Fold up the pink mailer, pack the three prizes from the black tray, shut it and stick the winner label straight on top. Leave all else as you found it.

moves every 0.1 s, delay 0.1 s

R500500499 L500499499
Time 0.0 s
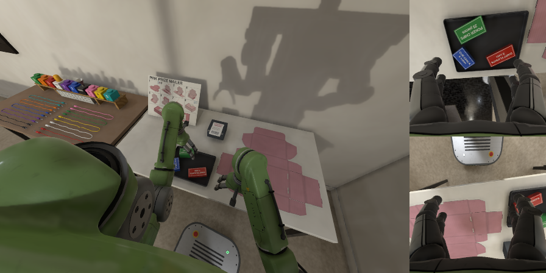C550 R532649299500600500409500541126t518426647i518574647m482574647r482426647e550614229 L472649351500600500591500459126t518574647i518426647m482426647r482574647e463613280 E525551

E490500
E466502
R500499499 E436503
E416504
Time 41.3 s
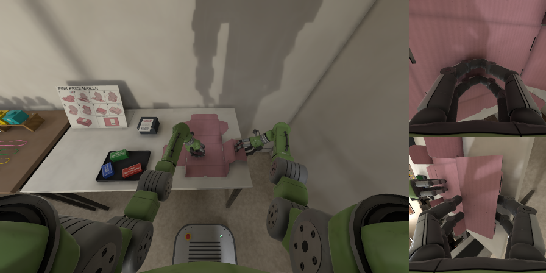C552 R557683369431572499572569501055t518464646i518536646m482535647r482464646e573614301 L494693369539592501592461502000t518509646i518500643m482498642r482507644e459621294 E500552

R500500501500500496500t500503500i500498500m500497500r500503500
R500499501500500492500t500505500i500495500m500495500r500505500
R501500500500500488500t500505500m500495500
R503500500500500485500t500505500i500495500m500495500r500505500
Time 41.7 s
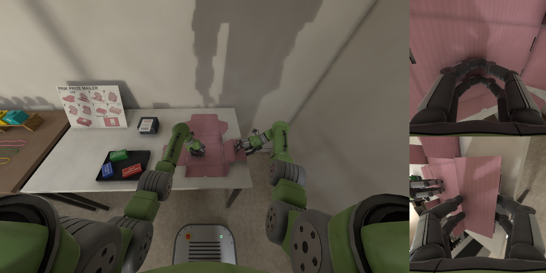C552 R557683369437577500577563501049t518468647i518533646m482532647r482467646e571615300 L494693369539592501592461502000t518509646i518500643m482498642r482507644e459621294 E500552

R505500501500500483500t500505500i500495500m500495500r500505500
R506500501500500482500t500505500i500495500m500495500
R507501501499500482500t500505500i500495500m500499500r500505500
R506501501499500481500t500505500i500501500r500505500
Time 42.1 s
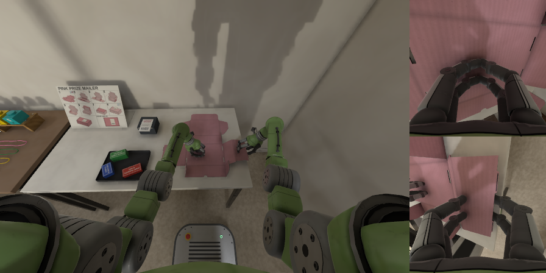C552 R561683369458591500591542501038t518474647i518528647m482528647r482470647e566616296 L494693369539592501592461502000t518509646i518500643m482498642r482507644e459621294 E500552

R504501501500500481500t500505500r500505500
R502501501500500481500t500505500r500505500
R499501501500500481500t500505500r500505500
R497500501500500482500t500506500r500505500
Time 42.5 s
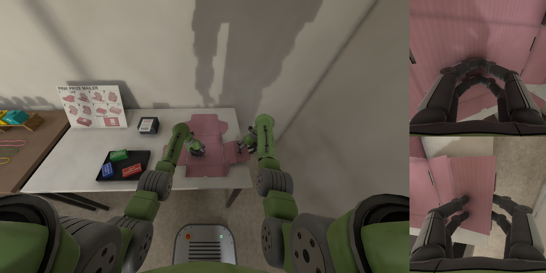C552 R563683369485599500599515501036t518478647i518530647m482529647r482475647e560618294 L494693369539592501592461502000t518509646i518500643m482498642r482507644e459621294 E500552

R495500501500500483500t500506500r500505500e484506496
R493500501500500483500t500506500r500505500e485506497
R491499501500500486500t500507499r500505500e486504498
R489499501500500490500t500507499i500499500m500499500r500505500
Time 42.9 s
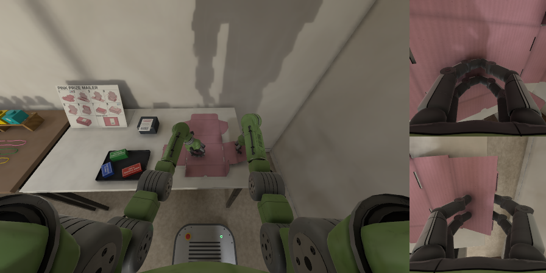C552 R562681369511599500599489501033t518483648i518532647m482531647r482480647e553619292 L494692369539592501592461502000t518509646i518500643m482498642r482507644e459620294 E500552

R488500501500500493500t500507499i500499500r500505500
R486500501500500494500t500506500r500505500
R484501500499500496500t500505500r500506500
R483502500499500497500t500498500r500506500
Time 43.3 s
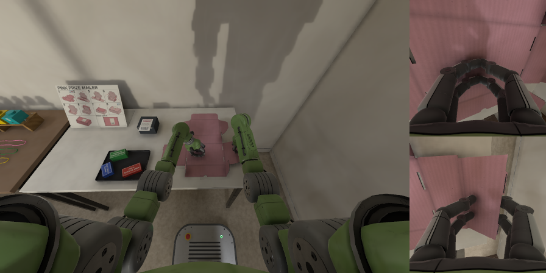C552 R557680369521598501598479501024t518491647i518532647m482532647r482486647e548619292 L494692369539592501592461502000t518509646i518500643m482498642r482507644e459620294 E500552

R483505501500500498500r500506500
R484506501500500498500m500499499r500506500
R487506501500500498500r500506500
R490506500500500498500t500505498i500492498m500492498r500506497
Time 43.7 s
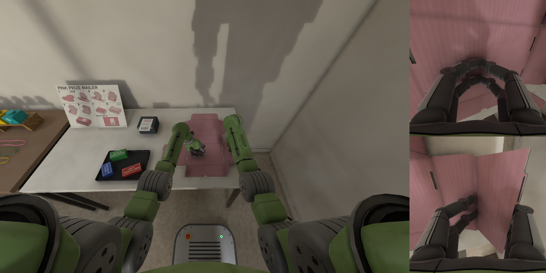C552 R550682369525597500597475501026t518489646i518532647m482532647r482493647e545619292 L494692369539592501592461502000t518509646i518500643m482498642r482507644e459620294 E500552

R494505500t500510496i500485496m500484496r500512493
R498503501t500513494i500479494m500478494r500516490
Rr500512493
Rt500507497i500487496m500486496r500508496
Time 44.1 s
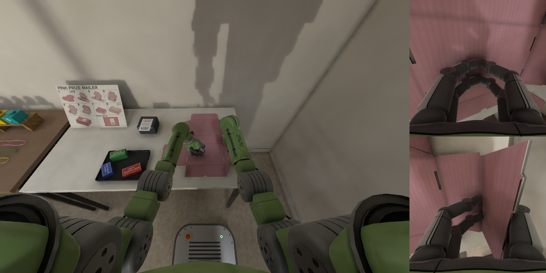C552 R548683369526596501596474501003t518500642i518520644m482520644r482505640e543619293 L494692369539592501592461502000t518509646i518500643m482498642r482507644e459620294 E500552

Rt500503500i500489497m500488497r500507497
hold
R500501501500499498500t500497501i500492498m500491498r500503499
R502501501500499496500t500484504i500500501m500500501r500487503
